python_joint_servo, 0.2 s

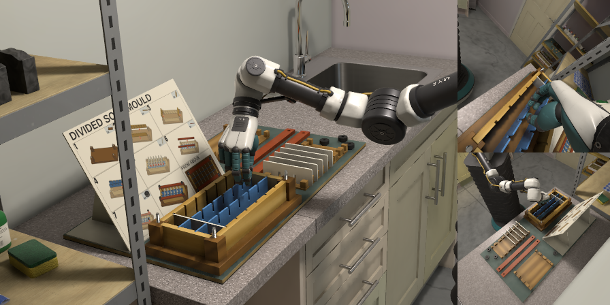R joints 40 38 70 71 -103 -69, 512 -414 122, 2 4 -100, 38 93 4, 13, tips 15 33 124, 23 61 125, 6 61 125, -10 40 66, -21 39 60. Torso joints 451. Base. Camera 594 1070 815, -3 -92 -39, -100 6 -6
arm.servo_j([0.703, 0.668, 1.215, 1.234, -1.791, -1.199])
arm.gripper.move(0.013)
arm.move_thumb(0.015, 0.033, 0.124)
arm.move_index(0.023, 0.061, 0.125)
arm.move_middle(0.006, 0.061, 0.125)
arm.move_ring(-0.010, 0.040, 0.066)
arm.move_little(-0.021, 0.039, 0.060)
torso.move(0.451)
base.move(0.000, 0.000, 0.000)

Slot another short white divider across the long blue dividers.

arm.servo_j([0.713, 0.669, 1.188, 1.231, -1.790, -1.216])
arm.move_ring(-0.010, 0.041, 0.066)
base.move(0.004, -0.013, -0.036)
